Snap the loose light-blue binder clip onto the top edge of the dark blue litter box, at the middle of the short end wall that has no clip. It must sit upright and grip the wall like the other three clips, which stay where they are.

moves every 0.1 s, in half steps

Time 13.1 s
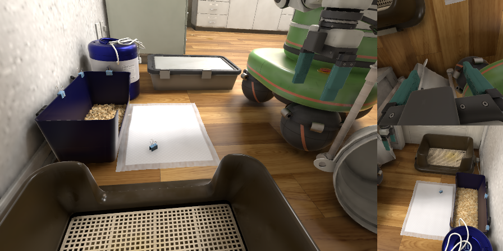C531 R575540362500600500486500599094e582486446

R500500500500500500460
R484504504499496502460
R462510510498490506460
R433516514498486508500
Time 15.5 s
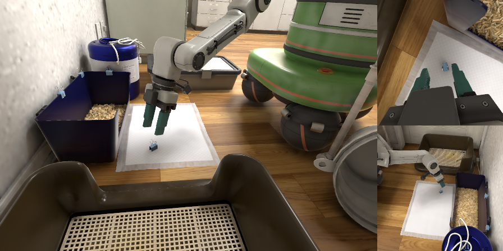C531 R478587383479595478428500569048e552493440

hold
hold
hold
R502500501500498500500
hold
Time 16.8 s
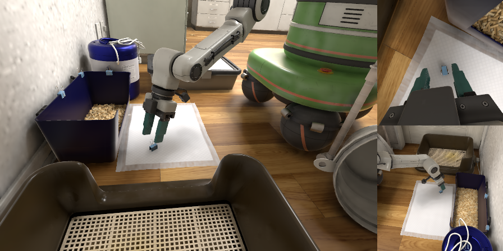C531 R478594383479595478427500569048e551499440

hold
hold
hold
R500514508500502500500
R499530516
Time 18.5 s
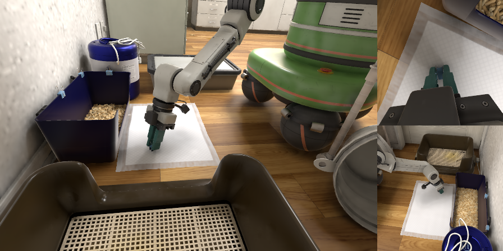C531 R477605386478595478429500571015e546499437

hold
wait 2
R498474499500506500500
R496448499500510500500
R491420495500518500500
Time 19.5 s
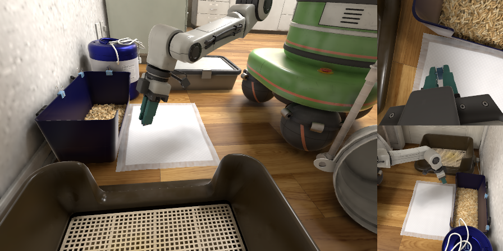C531 R472577383473595484448500585015e553499441

R451408467500526500500
R442416463500526500500
R436424456500526500500
R427440450500526500500
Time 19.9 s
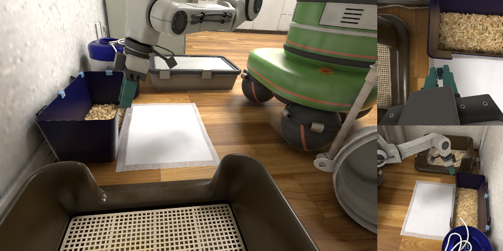C531 R460560374471595489465500594015e544498435

R422454446500526500500
R425472449500526500500
R436488456500526500500
R453500468500520500500
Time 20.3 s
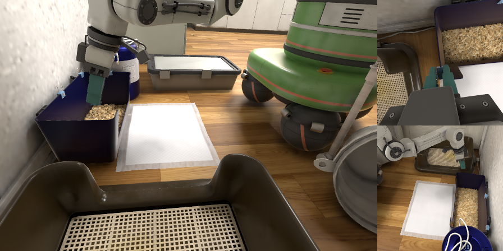C531 R445555364469595495483500599015e527494424

R469504479500514500500
R484504489
hold
R500500500
hold
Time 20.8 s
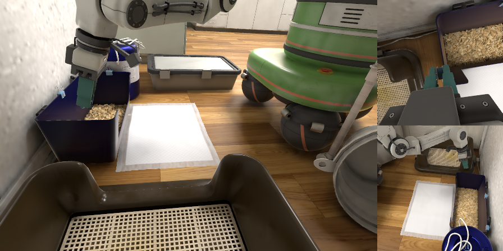C531 R442556362469595496488500599015e522492421

hold
R481502501
R458508500
R446512501500502500500
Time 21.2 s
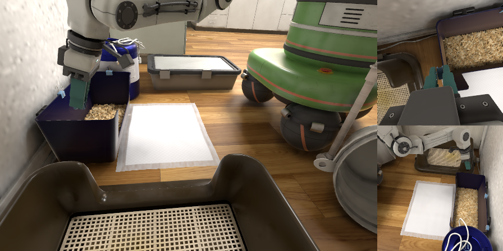C531 R436557362469595497488500599015e519491419

R443516502
R448522502
R456526500
R473526501
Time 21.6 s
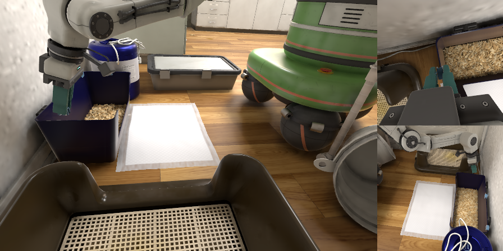C531 R427561363469595497488499599015e510485414

R484526499
R494524500
R498522501
R500518500
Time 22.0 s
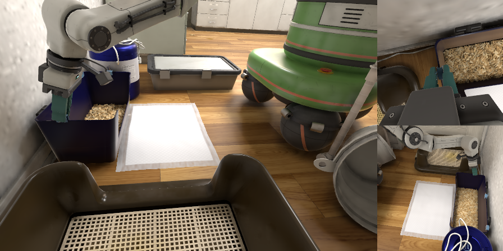C531 R425567363469595497488500599015e507483411

R500514500
R502512501
R502512501
R503512503
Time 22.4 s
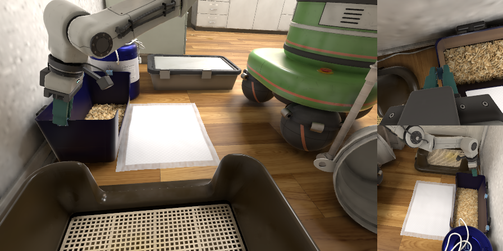C531 R425569362469595497488500599015e506482410

R507516506
R510524507
R512528510501502498500
hold
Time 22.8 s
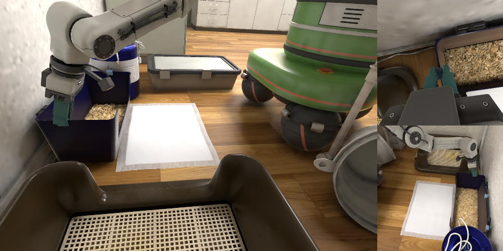C531 R425570363468595496489500599016e507483411

R512526508
hold
hold
R507514504
R501504502501500496521
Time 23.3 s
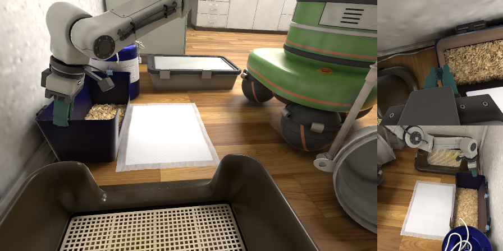C531 R425570363468595496489500599015e507483411

R500500500
hold
R500500500
hold
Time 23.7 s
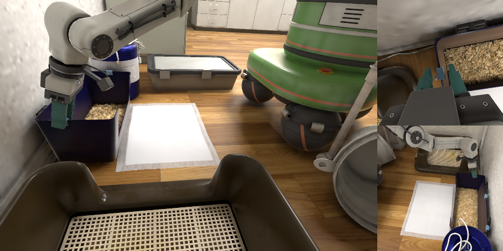C531 R425570363469595497489500599036e506482410

hold
R500496500
R500480500
R504460501
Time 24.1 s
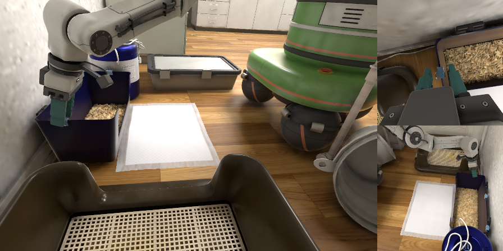C531 R425567362469595497489500599036e507483411

R512438501
R520424504
R530420504
R536426504
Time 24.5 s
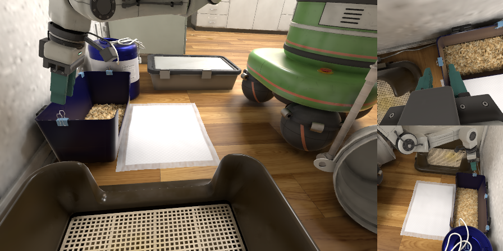C531 R430552363469595496489500599036e513488416

R536444504
R529464502
R516482501
hold
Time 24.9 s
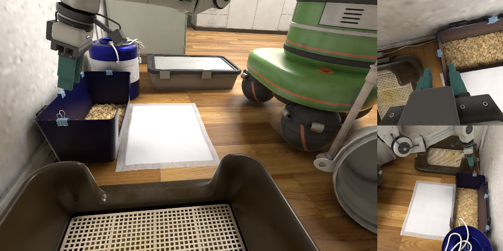C531 R435545364469595497489500599036e518490419

hold
hold
hold
hold
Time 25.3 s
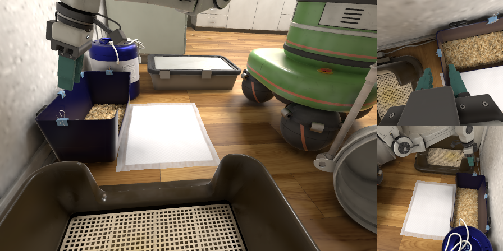C531 R435545364469595497489500599036e518490419

hold
hold
hold
hold
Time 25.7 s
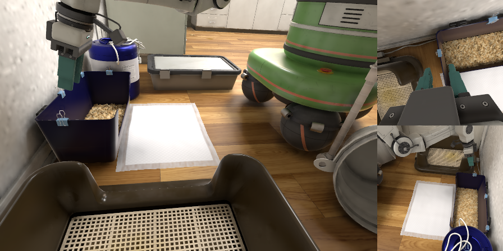C531 R435545364469595497489500599036e518490419

done
